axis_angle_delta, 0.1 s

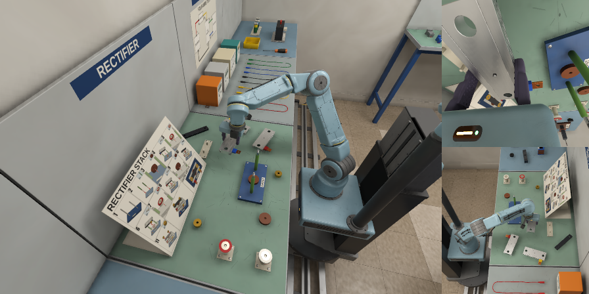R 531 53 979, 0 0 -100, -99 16 0, 55. Base. Camera 416 747 1684, 18 -66 -73, -97 -24 -3

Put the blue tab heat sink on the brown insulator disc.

position: -1.4 1.5 5.5; rotation: 0.00 0.00 1.00 3.0; gripper: 4.6
